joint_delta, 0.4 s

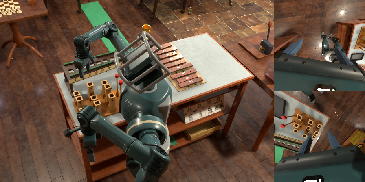R joints 123 59 -89 118 -60 107 -86, 342 -235 457, 0 1 -100, 51 86 1, 56. L joints 3 126 31 117 -43 99 -140, 292 297 511, 0 0 -100, 0 -100 0, 110. Torso joints 494. Base. Camera 194 1023 1577, -8 -70 -71, -100 9 2

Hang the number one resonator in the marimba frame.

R449721472632409496554500 L500501500500500500500500 B500500500
